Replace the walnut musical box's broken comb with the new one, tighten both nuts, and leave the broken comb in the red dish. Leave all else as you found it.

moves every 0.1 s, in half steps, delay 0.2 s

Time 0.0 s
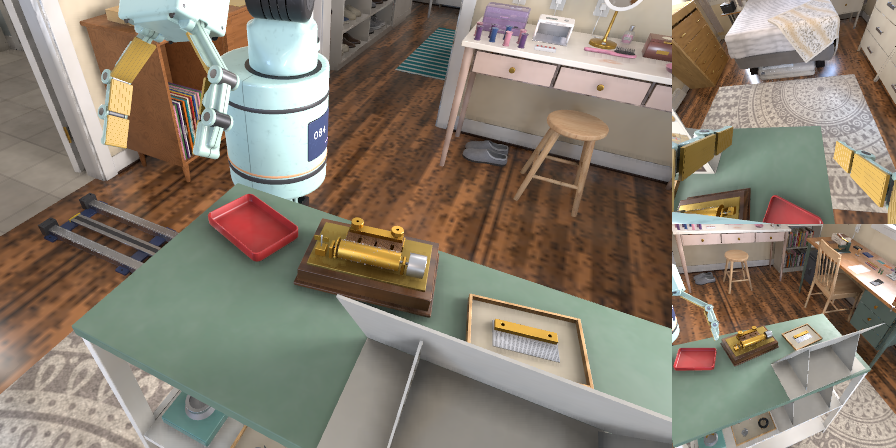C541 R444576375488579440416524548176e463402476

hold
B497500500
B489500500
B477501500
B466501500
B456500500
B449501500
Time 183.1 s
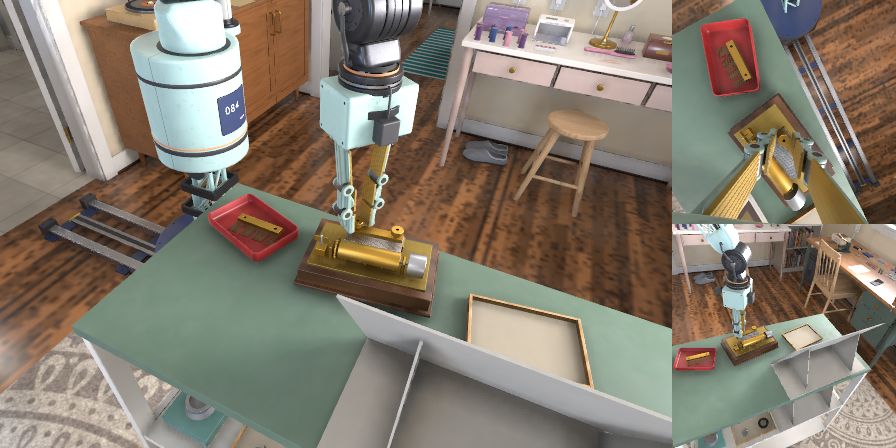C541 R516618397501600500578500562029e473443460

R500500502500422500500
R500500500500422500500
R500500500500420500500
R500500500500420500500
R500500500500420500500
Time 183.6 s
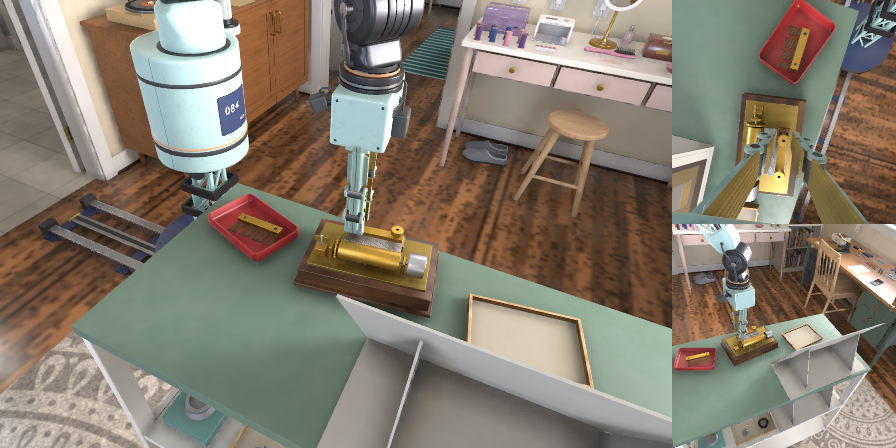C541 R516618397500600500514500599029e473443460

R500500500500420500500
R500500500500420500500
R500500498500420500500
R500500500500420500500
R500500500500420500500
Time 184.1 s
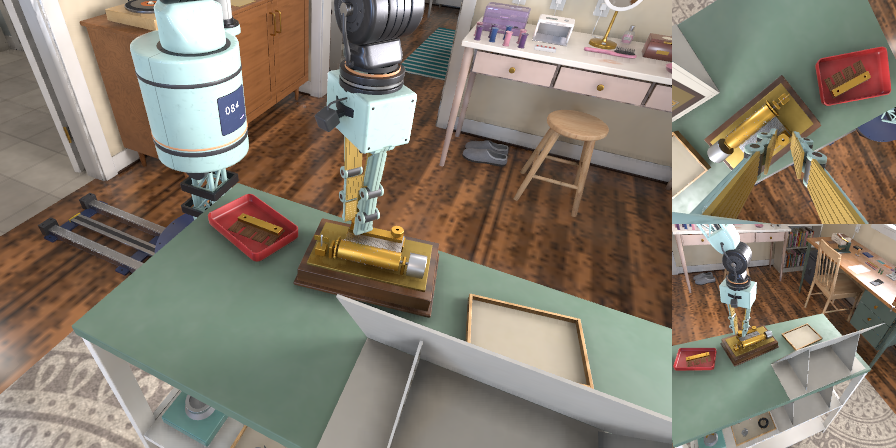C541 R516618397500600500435500576029e473443460

R500500500500420500500
R500500500500420500500
R500500500500420500500
R500500500500420500500
R500500500500420500500
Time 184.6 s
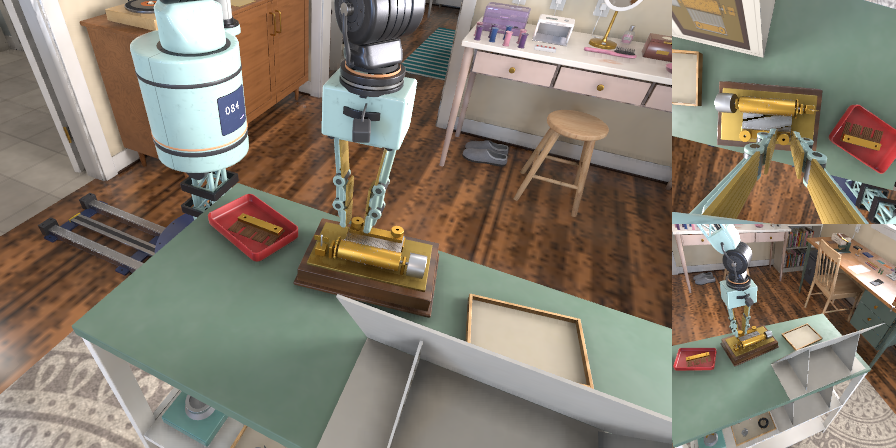C541 R516618397500600500402500518029e473443460

R500500500500422500488
R500500500500444500500
hold
hold
R500500500500510500500
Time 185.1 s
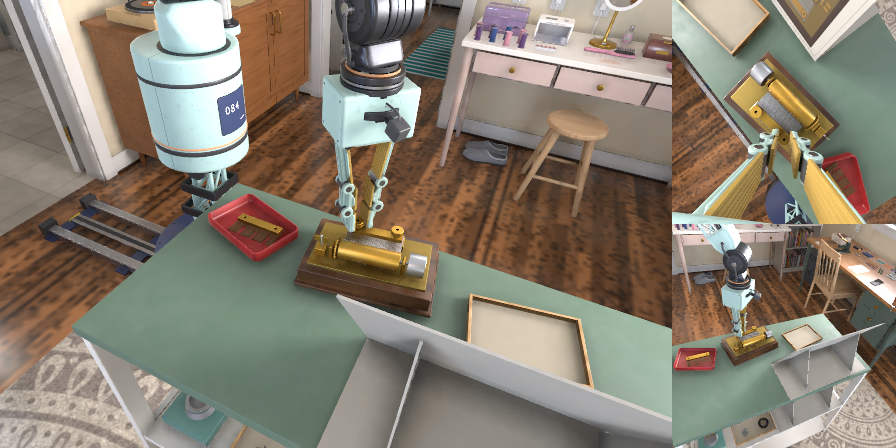C541 R516618397500600500407500463020e473443460

R500500500500538500496
R498500500500566500500
R498500500500580500500
R498500500500582500500
R498500500500582500500
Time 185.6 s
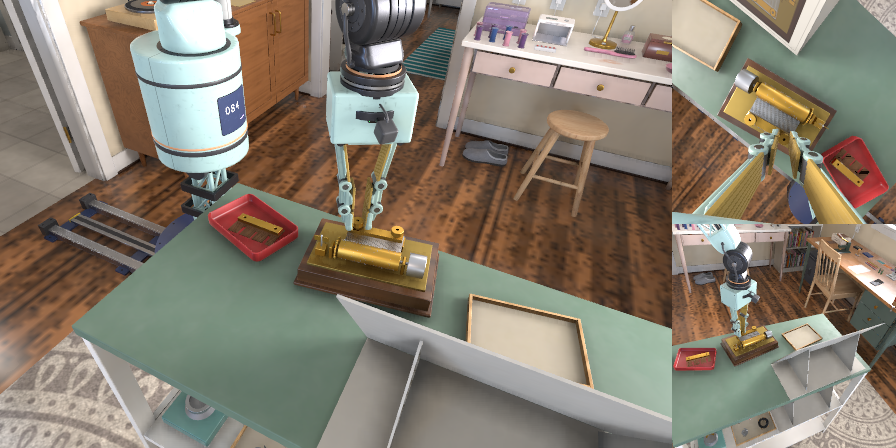C541 R516618397500600500400500505020e473443460

R498500500500582500500
R498500500500584500500
R498500500500582500500
R498500500500580500500
R498500500500580500500
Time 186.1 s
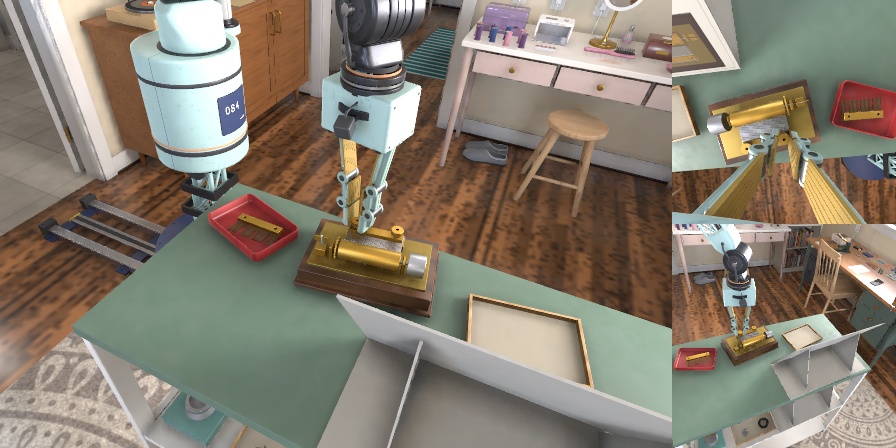C541 R516618397500600500438500578020e473443460

R498500500500582500500
R496500502500582500500
R496500502500582500500
R496500502500582500500
R498500502500582502500
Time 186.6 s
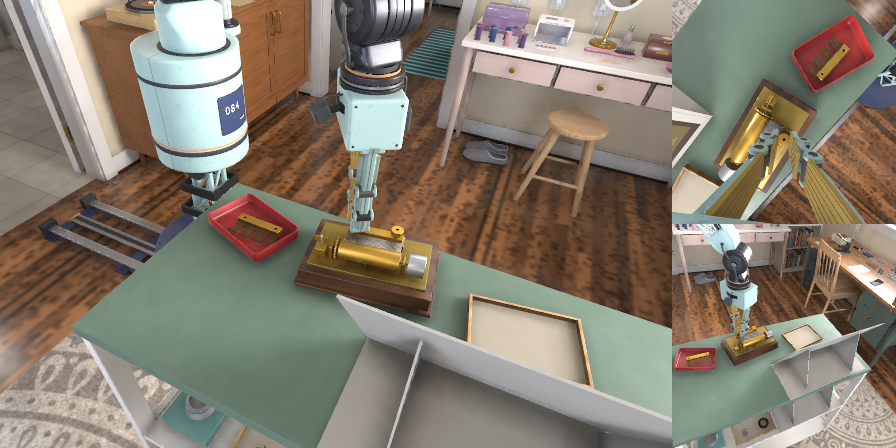C541 R516618397501600500502500600020e473443460

R498500502502582502500
R498500502502582500500
R496500502502582500500
R498500502500584500500
R498500502500584500500
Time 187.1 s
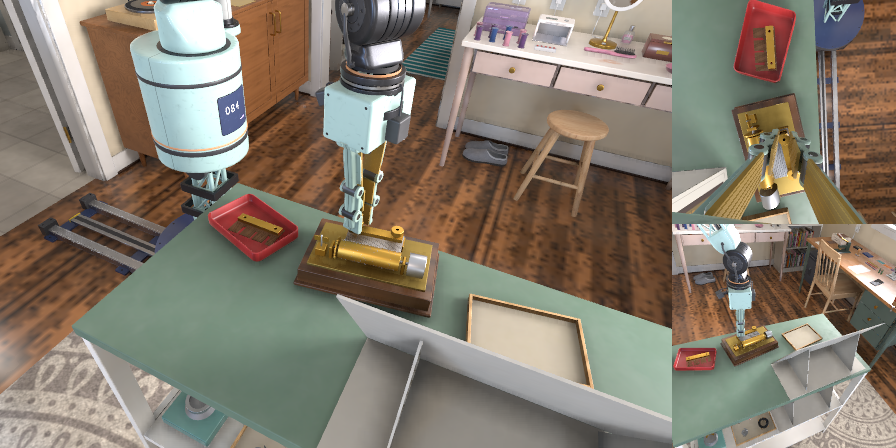C541 R516618397500600500577500563020e473443460

R498500504500582500500
R498500502502582500500
R498500502502582500500
R498500502502582500500
R498500504500582500500
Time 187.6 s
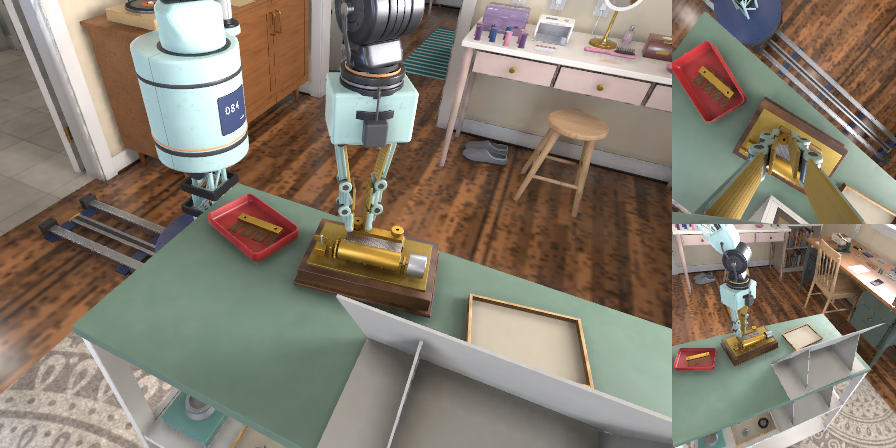C541 R516618397500600500600500498020e473443460

R498500504500582500500
R500500502502582500500
R500500502502580498500
R500500502500580498500
R500500502500580500500
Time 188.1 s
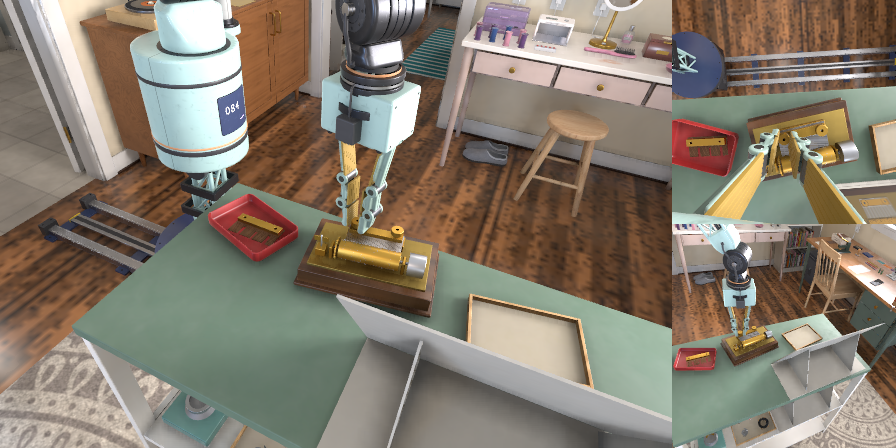C541 R516618397500600500570500429020e473443460

R500500502500582500500
R500500502502582500500
R500500502500582500500
R500500502500582500500
R500500502500582498500
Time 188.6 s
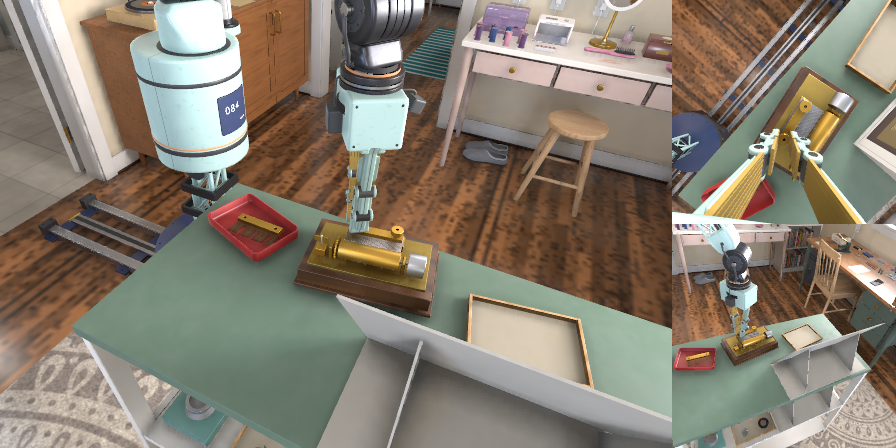C541 R516618397500600500500500400020e473443460

R500500502500582498500
R500500500500570500510
R500500500502548500509
R500500500502526500500
R500500500500504500500
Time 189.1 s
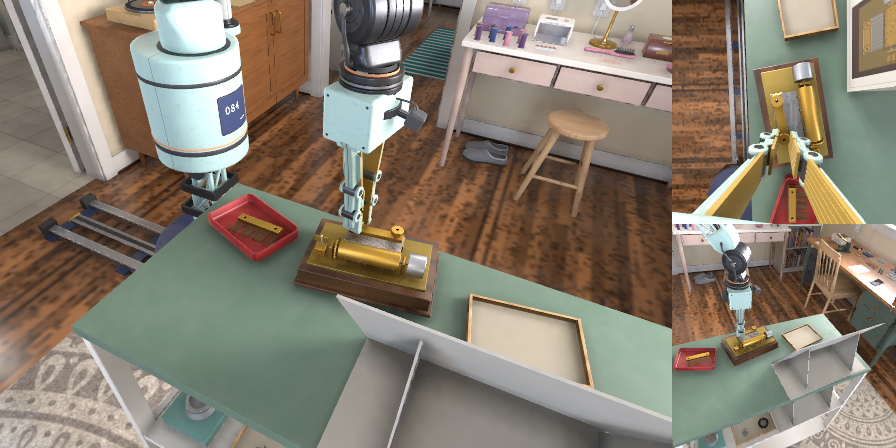C541 R516618397500600500438500422029e473443460

R500500500500476500500
R500500500500446500500
R500500500500426500500
R500500500500418500500
R500500500500418500500
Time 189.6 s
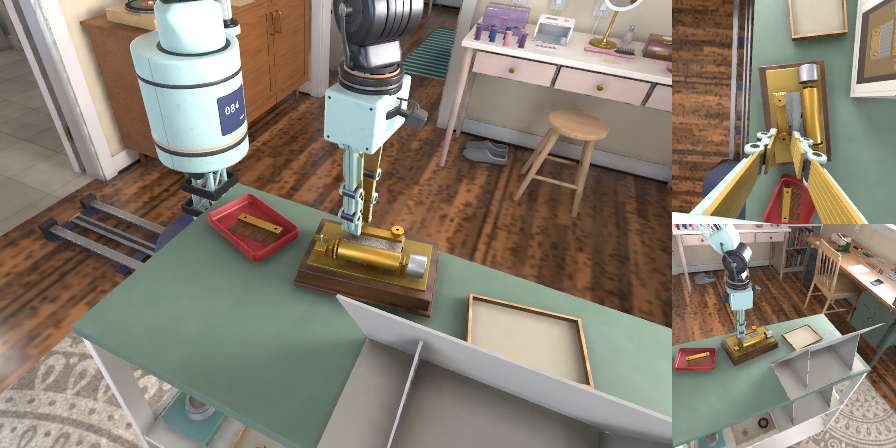C541 R516618397500600500464500407029e473443460

R500500500500420500500
R500500500500420500500
R500500500500420500500
R500500500500420500500
R500500500500420500500
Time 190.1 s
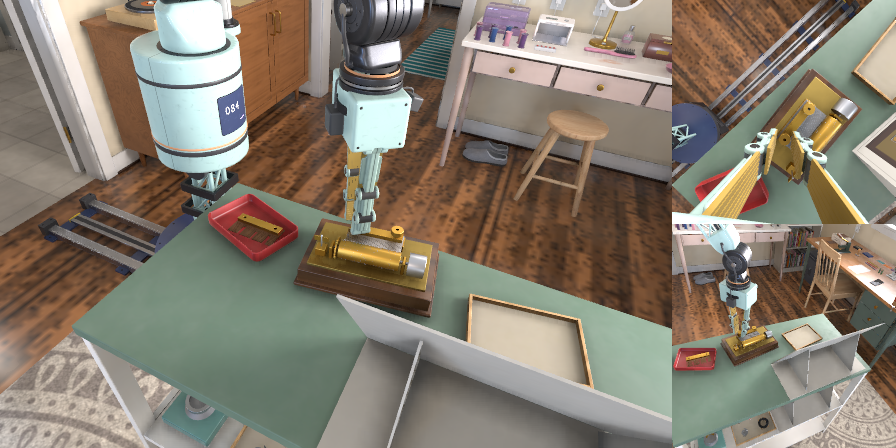C541 R516618397500600500540500408029e473443460

R500500500500420500500
R500500500500420500500
R500500500500420500500
R500500500500420500500
R500500500500420500500
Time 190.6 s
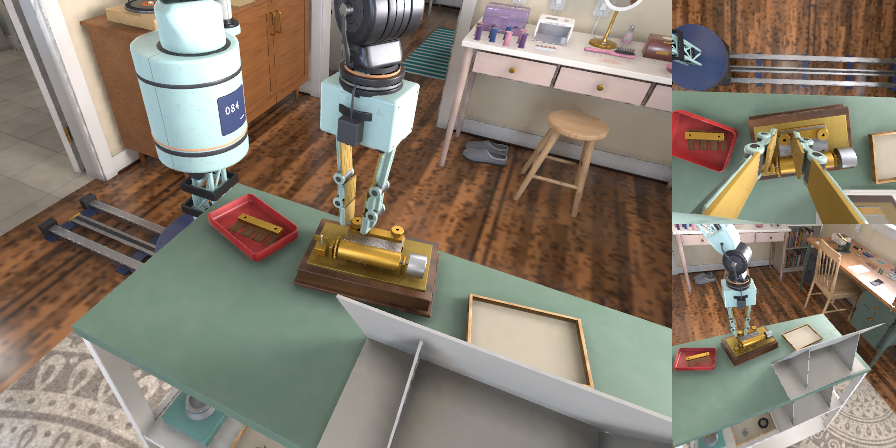C541 R516618397500600500595500468029e473443460

R500500500500420500500
R500500500500420500500
R500500500500420500500
R500500500500420500500
R500500500500420500500
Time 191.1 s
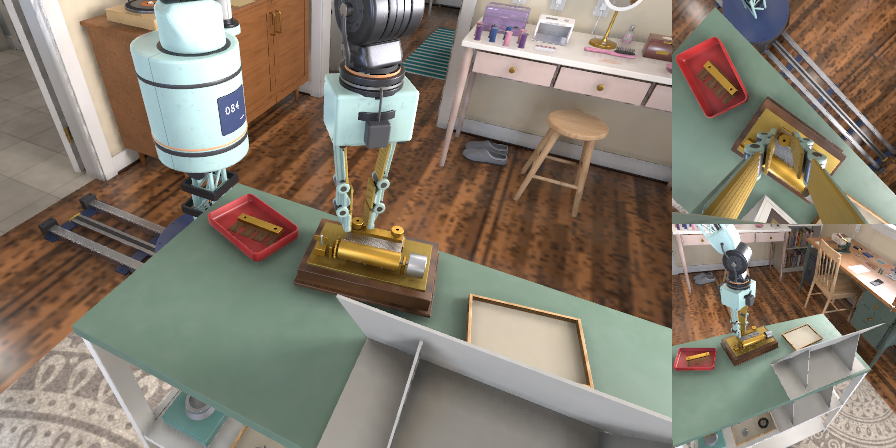C541 R516618397500600500590500543029e473443460

R500500500500422500500
R500500500500422500500
R500500500500420500500
R500500500500420500500
R500500500500420500500
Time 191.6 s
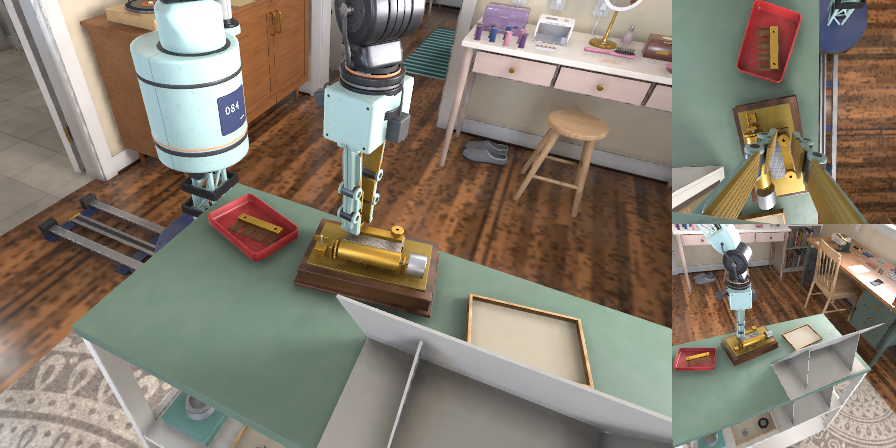C541 R516618397500600500543500590029e473443460

R500500500500420500500
R500500500500420500500
R500500500500420500500
R500500500500420500500
R500500500500420500500
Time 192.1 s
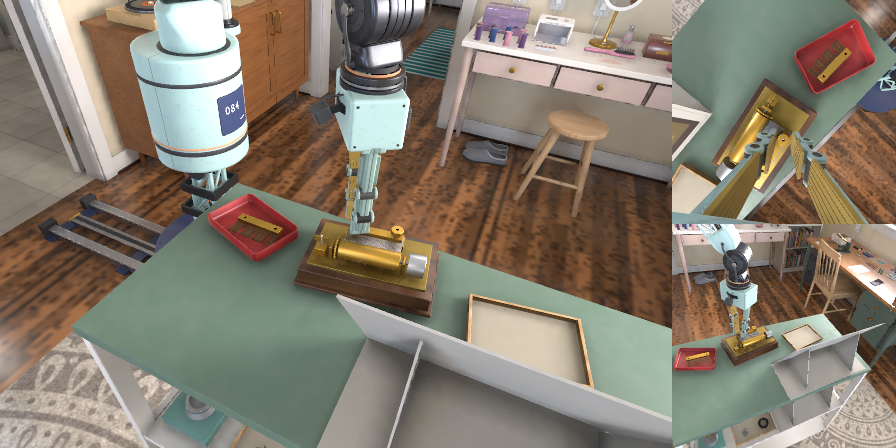C541 R516618397500600500468500595029e473443460

R500500500500420500500
R500500500500420500500
R500500500500420500500
R500500500500420498500
R500500500500420498500
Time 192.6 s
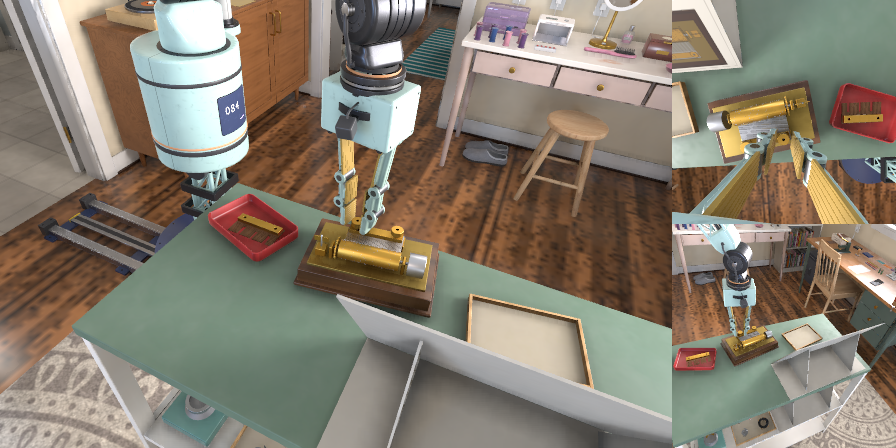C541 R516618397500600500411500546029e473443460

R498500500500422500500
R500500500500422500500
R500500500500420500488
R500500500500442500500
R500500500500478500500
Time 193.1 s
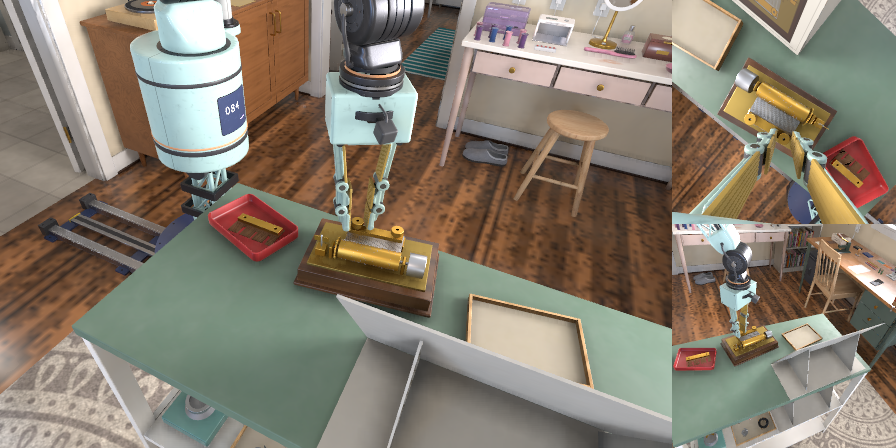C541 R516618397500600500406500467029e473443460

R500500500500500500500
hold
hold
R500500500500502500495
hold
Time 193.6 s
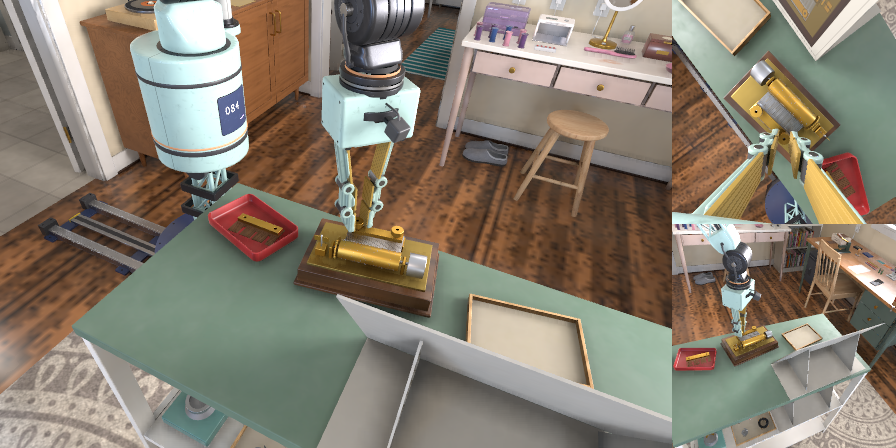C541 R516618397500600500407500464021e473443460

hold
R500500498500534500500
R500500498500568500500
R498500500500582500500
R498500500498582500500
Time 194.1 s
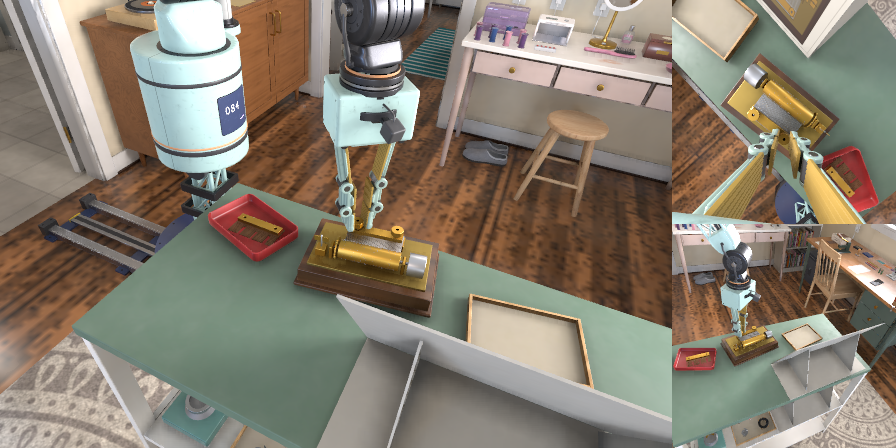C541 R516618397500600500400500497020e473443460

R498500500500582500500
R498500500500582500500
R498500500502582500500
R498500500500582500500
R498500500500580500500
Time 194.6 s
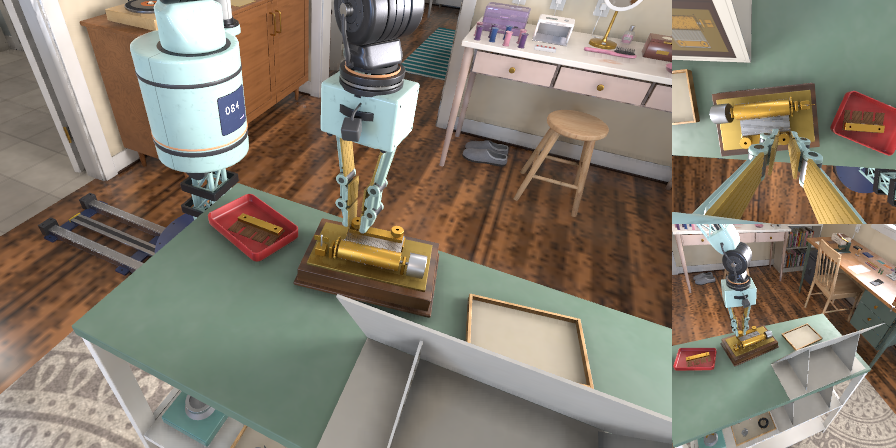C541 R516618397500600500422500562020e473443460

R498500500500580500500
R498500500500580500500
R498500502500580500500
R496500502500582500500
R496500502502582500500
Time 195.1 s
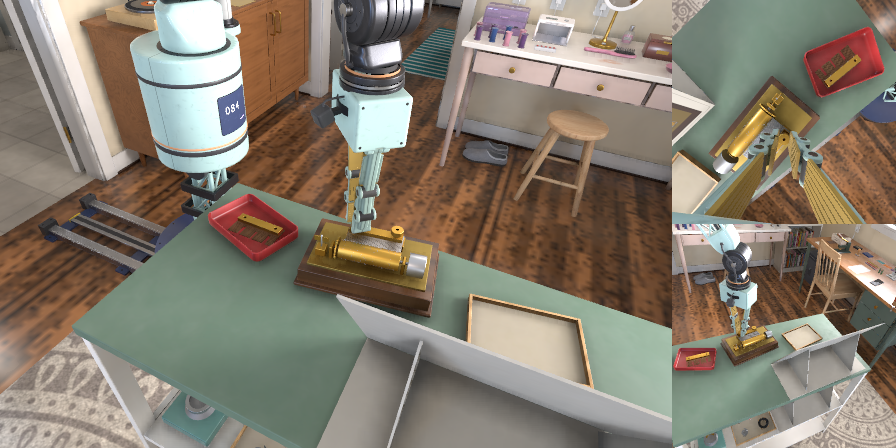C541 R516618397501600500487501599020e473443460

R496500502502582500500
R498500502502582502500
R498500502502582502500
R498500502502582500500
R498500502500582500500
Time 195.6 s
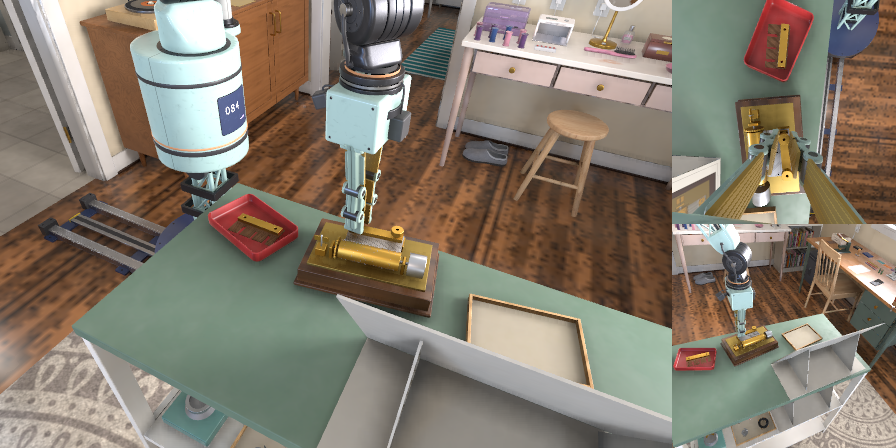C541 R516618397500600500561500579020e473443460

R498500502500582500500
R498500502502582500500
R498500502502582500500
R498500504500582500500
R498500504500582500500
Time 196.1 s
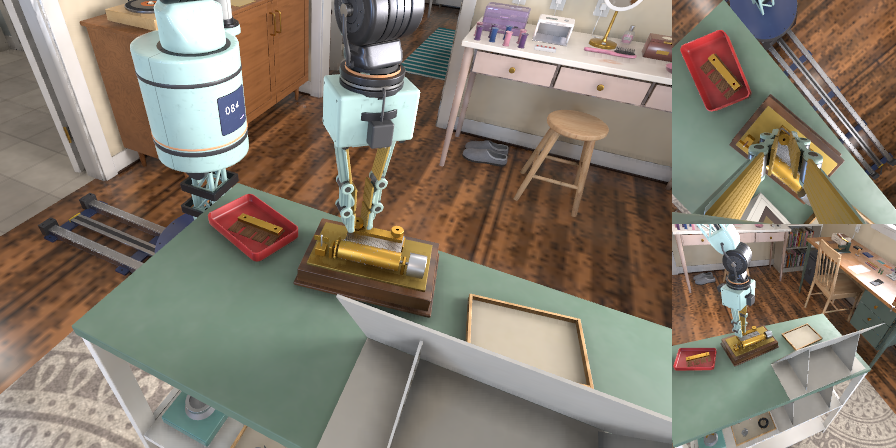C541 R516618397500600500600500505020e473443460

R498500504502582500500
R498500502504580500500
R500500502502580500500
R500500502500580500500
R500500502500580500500
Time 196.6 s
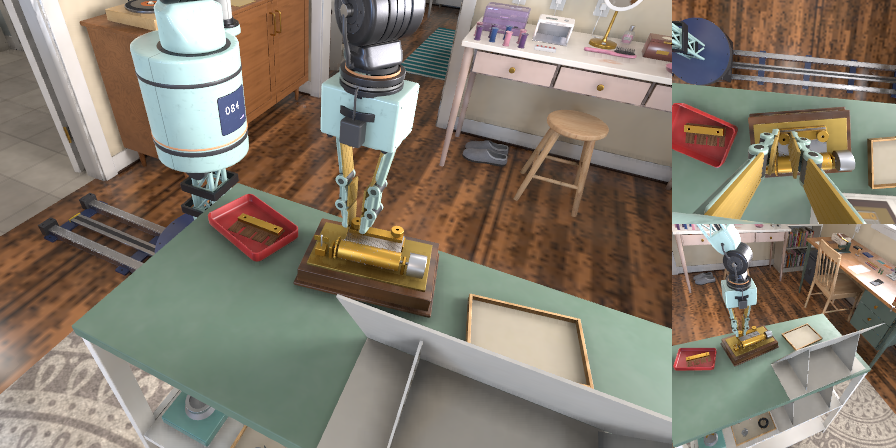C541 R516618397500600500580500440020e473444460

R500500502500580500500
R500500502500582500500
R500500502500582498500
R500500502500582498500
R500500502500582500500
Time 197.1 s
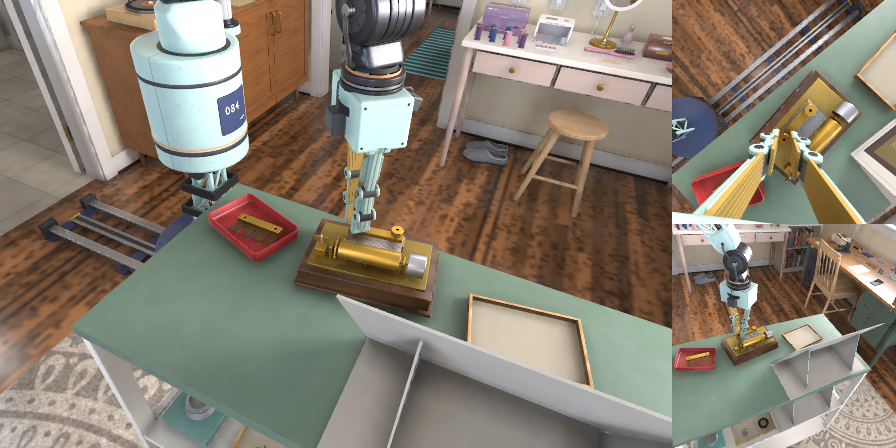C541 R516618397500600500516500401020e473443460

R500500502502582502500
R500500502502582500500
R500500502500570498510
R500500500500550498509
R500500500500526500500
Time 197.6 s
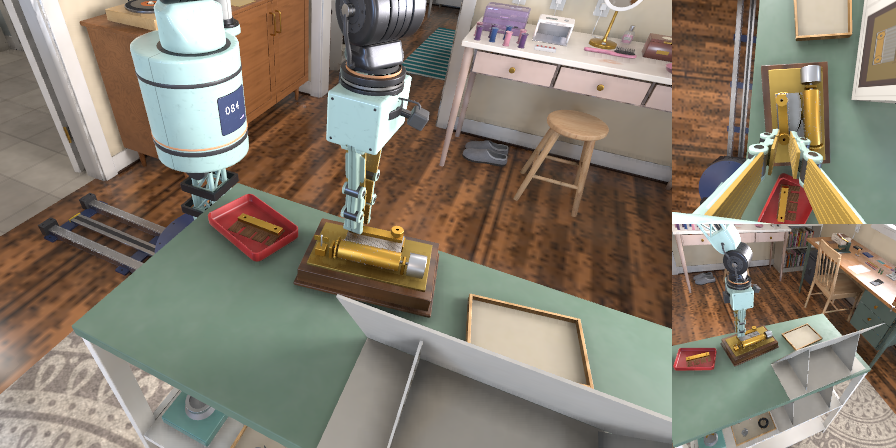C541 R516618397500600500444500417020e473443460

R500500500500502500500
R500500500500476500500
R500500500500446500500
R500500500500426500500
R500500500500420500500
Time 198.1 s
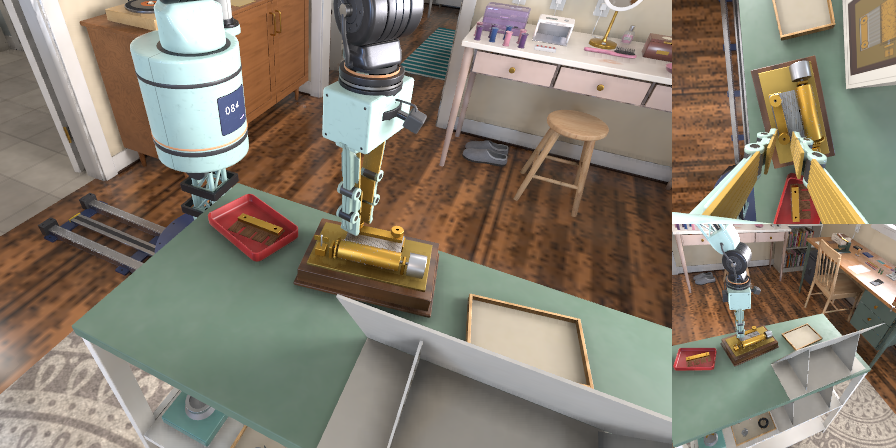C541 R516618397500600500451500413029e473443460

R500500500500420500500
R500500500500420500500
R500500500500418500500
R500500500500420500500
R500500500500420500500
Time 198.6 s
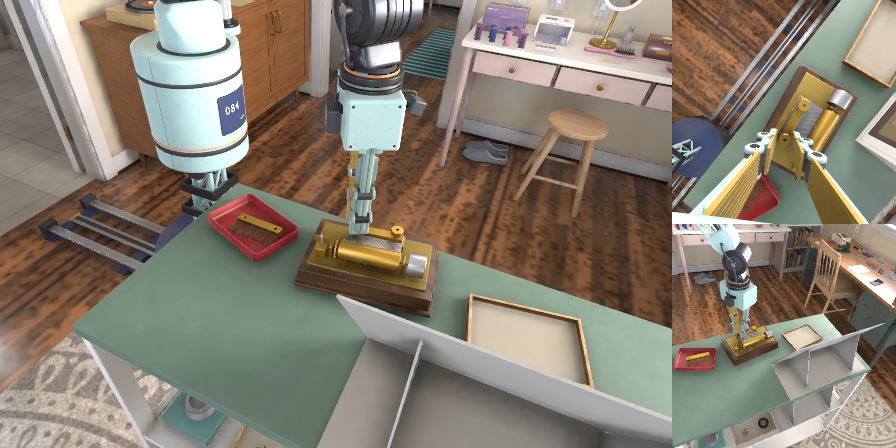C541 R516618397500600500525500403029e473443460

R500500500500420500500
R500500500500420500500
R500500500500420500500
R500500500500420500500
R500500498500420500500
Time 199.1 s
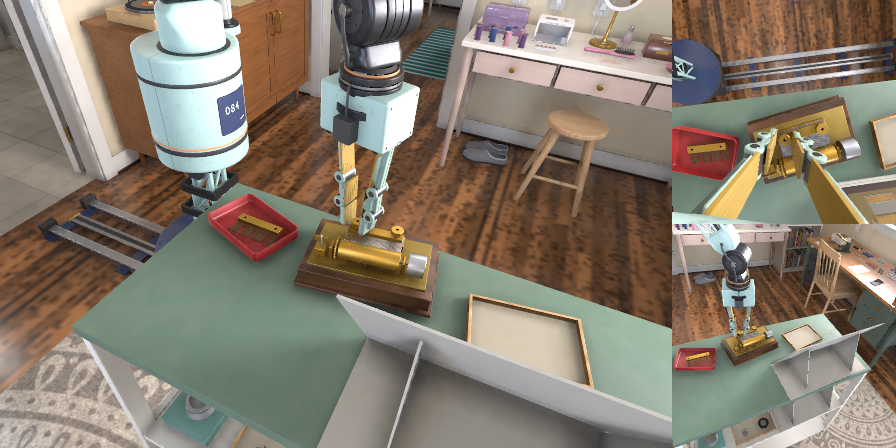C541 R516618397500600500585500448029e473443460

R500500500500420500500
R500500500500420500500
R500500500498420500500
R500500500498420500500
R500500500500420500500
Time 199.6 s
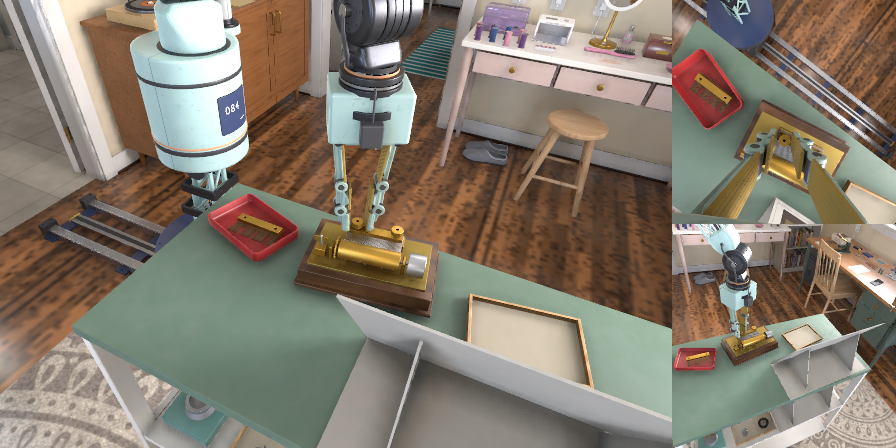C541 R516618397500600500598500521029e473443460

R500500500500422502500
R500500500500422502500
R500500500500420500500
R500500500500420500500
R500500500500420500500
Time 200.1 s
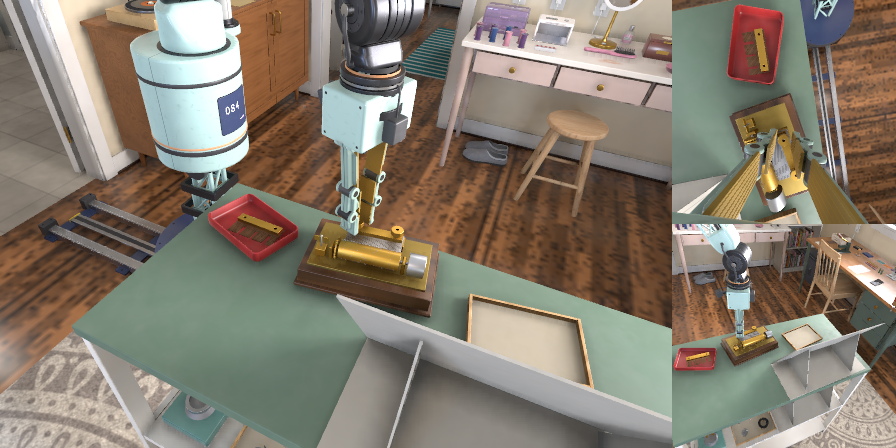C541 R516618397500600500556500583029e473443460

R500500500500420500500
R498500500500420500500
R500500500500420500500
R500500500500420500500
R500500500500420500500
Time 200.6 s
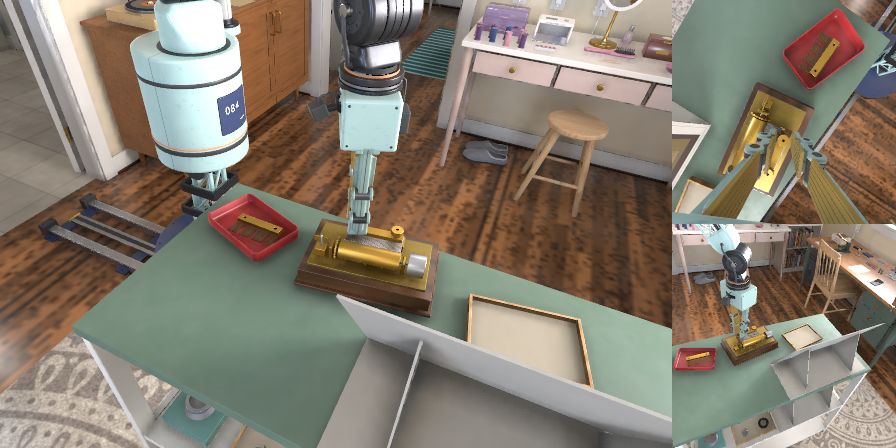C541 R516618397500600500483500599029e473443460

R500500500500420500500
R500500500500420500500
R500500500500420500500
R500500500500420500500
R500500500500422500500
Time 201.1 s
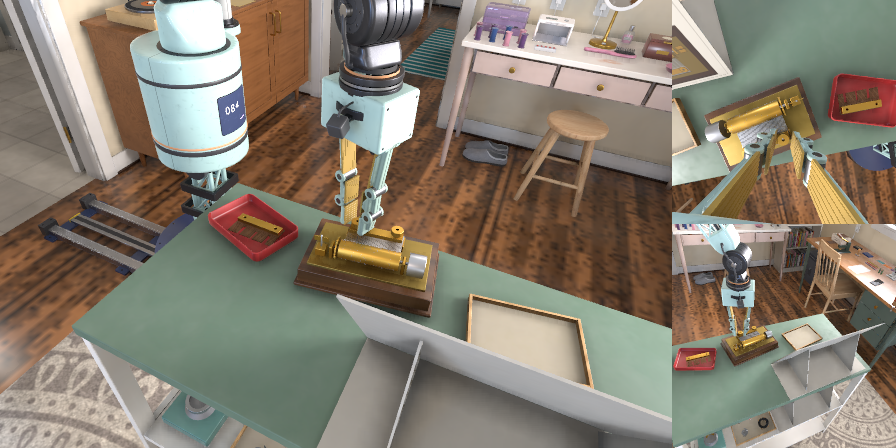C541 R516618397500600500419500559029e473443460

R500500500500422500500
R500500500500420500500
R500500500500420500500
R500500500500420500484
R500500500500442500500
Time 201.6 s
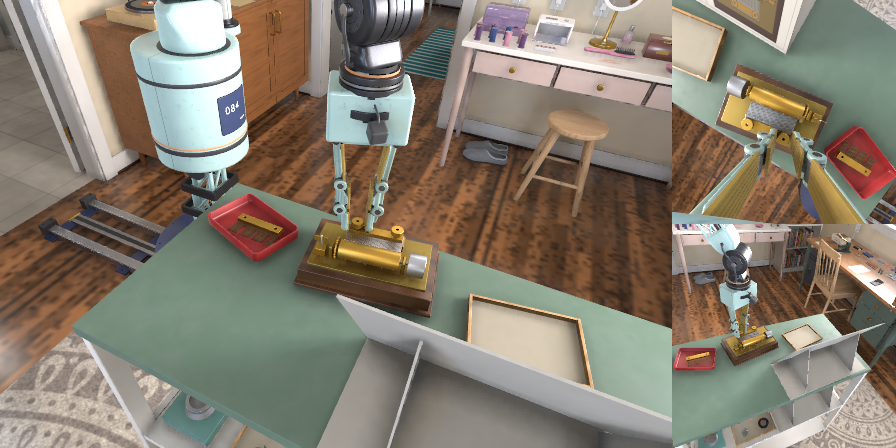C541 R516618397500600500401500488029e473443460

R500500500500478500500
R500500500500500500500
hold
hold
hold
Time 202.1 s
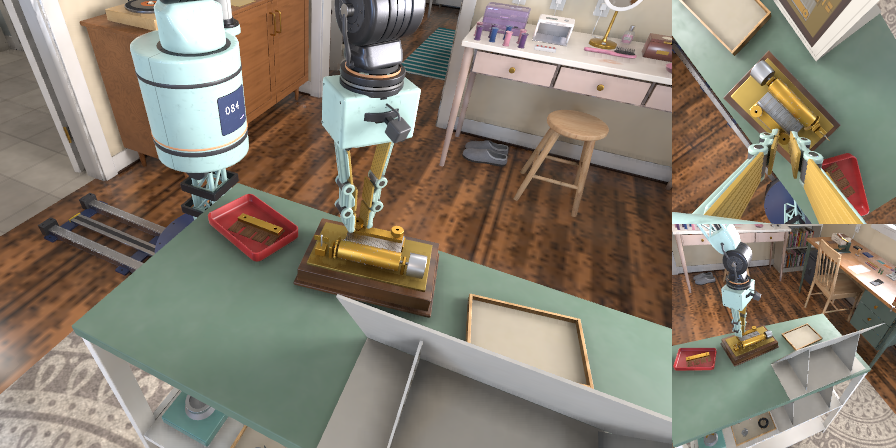C541 R516618397500600500407500464020e473443460

R500500500500502500490
hold
hold
R500500500500534500500
R500500500500568500500
R498500500500582500500
